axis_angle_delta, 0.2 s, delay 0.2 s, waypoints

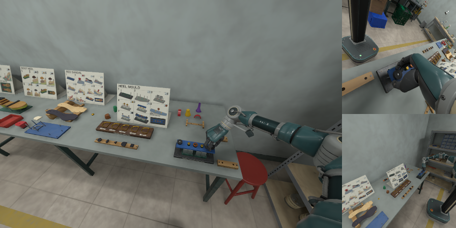R 484 -270 104, 0 -1 -100, -33 94 -1, 34, tips 15 22 124, 24 70 126, 6 71 126, -10 43 56, -22 41 52. Base. Camera 137 -12 667, 75 -5 -66, -7 -100 0

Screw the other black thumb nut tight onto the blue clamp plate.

position: 0.0 0.1 0.1; rotation: 0.00 0.02 1.00 28.5; gripper: 3.6; thumb: 0.0 0.0 0.0; index: -0.1 0.2 0.0; middle: 0.0 0.1 0.0; ring: 0.0 -0.2 0.4; little: 0.1 -0.2 0.6
base: 0.0 0.0 0.0
